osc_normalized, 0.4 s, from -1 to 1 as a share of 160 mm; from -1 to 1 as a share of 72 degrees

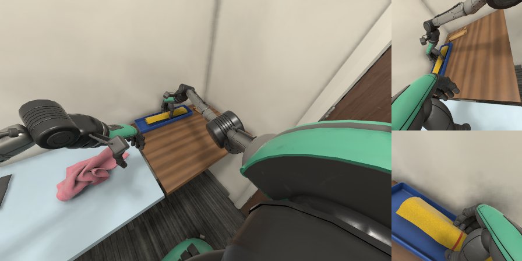R 701 -384 831, 2 20 -98, 100 3 3, 45, tips 15 17 124, 21 78 126, 4 75 125, -13 78 122, -27 78 109. L 421 -95 959, -1 1 -100, -51 86 1, 60, tips 15 -9 124, 21 -84 126, 4 -84 125, -12 -84 122, -28 -87 109. Base. Head -41 37. Camera 119 -57 1303, 52 -53 -67, -65 -75 8

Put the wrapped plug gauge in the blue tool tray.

[-0.011, -0.001, 0.229, 0.000, 0.000, 0.000, 0.02, 0.003, 0.006, 0.000, 0.001, -0.007, -0.003, 0.000, 0.006, -0.001, 0.000, 0.000, 0.000, 0.000, 0.000, 0.000, 0.000, 0.000, 0.000, 0.000, 0.000, 0.000, -0.26, 0.000, 0.000, 0.000, 0.000, 0.000, 0.000, 0.000, 0.000, 0.000, 0.000, 0.000, 0.000, 0.000, 0.000, 0.000, -0.001, 0.000, -0.001, 0.000, 0.000]
